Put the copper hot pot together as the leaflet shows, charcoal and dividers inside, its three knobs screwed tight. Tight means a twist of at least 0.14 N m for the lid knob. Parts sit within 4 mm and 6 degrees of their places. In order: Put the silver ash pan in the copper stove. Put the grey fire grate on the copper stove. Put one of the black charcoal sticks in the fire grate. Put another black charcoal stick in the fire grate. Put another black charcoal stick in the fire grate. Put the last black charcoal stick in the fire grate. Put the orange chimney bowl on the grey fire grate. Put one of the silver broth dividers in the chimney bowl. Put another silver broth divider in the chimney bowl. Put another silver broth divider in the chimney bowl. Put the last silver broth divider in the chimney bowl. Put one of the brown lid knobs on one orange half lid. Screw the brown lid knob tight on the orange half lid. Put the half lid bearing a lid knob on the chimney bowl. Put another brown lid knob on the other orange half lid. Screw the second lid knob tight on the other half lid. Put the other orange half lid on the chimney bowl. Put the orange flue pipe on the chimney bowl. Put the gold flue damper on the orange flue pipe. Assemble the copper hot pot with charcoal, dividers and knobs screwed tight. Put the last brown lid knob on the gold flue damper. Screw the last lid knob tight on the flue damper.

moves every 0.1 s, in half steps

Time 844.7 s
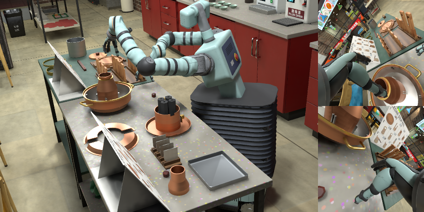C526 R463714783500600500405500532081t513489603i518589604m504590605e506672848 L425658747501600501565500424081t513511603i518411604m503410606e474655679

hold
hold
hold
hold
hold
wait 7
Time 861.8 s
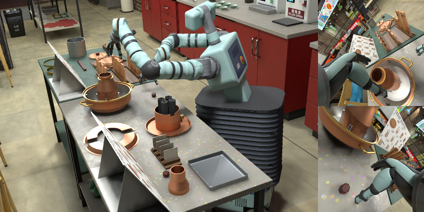C526 R469714770500600500405500532081t513489603i518589604m504590605e511672836 L431658734500600501564500424081t513511603i518411604m503410606e479655668

B525476501
B524477500
B516485500
hold
hold
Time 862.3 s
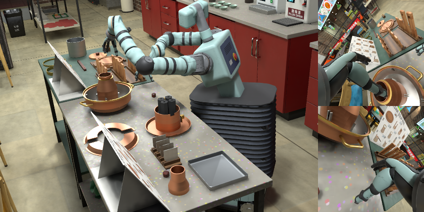C526 R463715784500600499405501532081t513489603i518589604m504590605e506672848 L424658750501600500565499424081t513511603i518411604m503410606e474655680

hold
hold
hold
hold
hold
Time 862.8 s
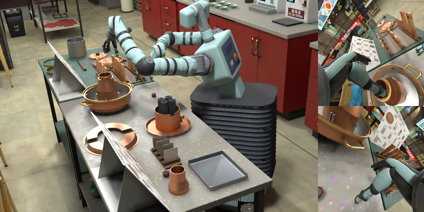C526 R463714783500600500405500532081t513489603i518589604m504590605e506672848 L424658748501600500565500424081t513511603i518411604m503410606e474655680

hold
hold
hold
hold
hold
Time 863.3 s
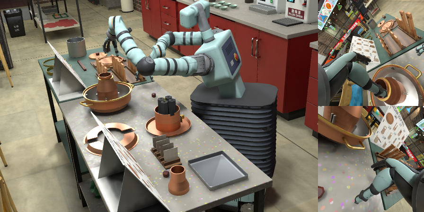C526 R463714783500600500405500532081t513489603i518589604m504590605e506672848 L425658748501600501565500424081t513511603i518411604m503410606e474655680

hold
hold
hold
hold
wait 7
B499501500
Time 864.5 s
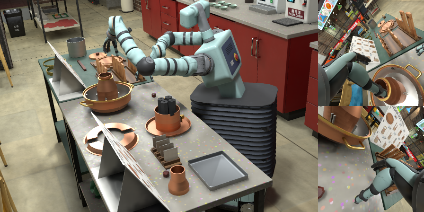C526 R463714783500600500405500532081t513489603i518589604m504590605e506672848 L425658748501600501565500424081t513511603i518411604m503410606e474655680

B492509500
B482519499
B476525499
B477524499
B484516499
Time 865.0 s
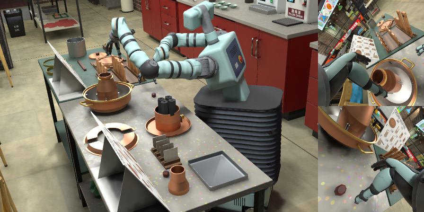C526 R469713770500600500405500532081t513489603i518589604m504590605e511672835 L430658734500600501564501423081t513511603i518411604m503410606e479655667

hold
hold
hold
hold
hold
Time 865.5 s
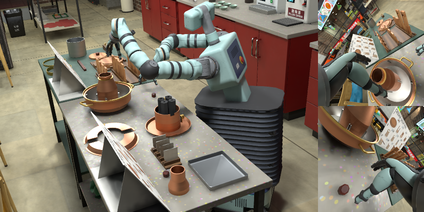C526 R468715770500600499405501533081t513489603i518589604m504590605e512672834 L430659735501600500564499423081t513511603i518411604m503410606e479655666

hold
hold
hold
hold
hold
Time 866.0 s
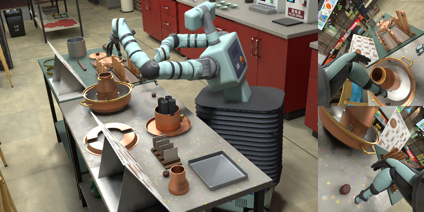C526 R469714769500600500405500533081t513489603i518589604m504590605e512672834 L430658734501600500564500423081t513511603i518411604m503410606e479655666

hold
hold
B501499500
B506493500
B515483501
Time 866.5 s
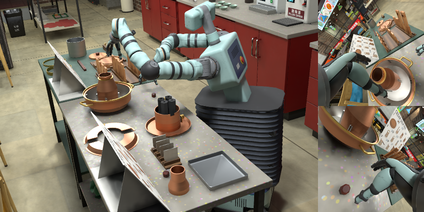C526 R469714770500600500405500532081t513489603i518589604m504590605e511672835 L430658734500600501564500423081t513511603i518411604m503410606e478655668

B522477502
B522477501
B514485500
hold
hold
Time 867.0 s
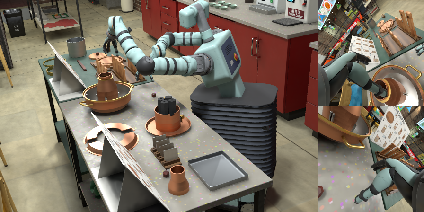C526 R464715783500600499405501532081t513489603i518589604m504590605e507672846 L425659748501600500565499424081t513511603i518411604m503410606e475655678

hold
hold
hold
hold
hold
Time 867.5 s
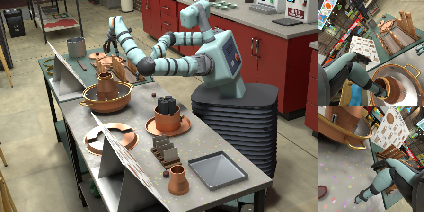C526 R464714782500600500405500532081t513489603i518589604m504590605e507672846 L425658747501600500565500424081t513511603i518411604m503410606e474655679

hold
hold
hold
hold
hold
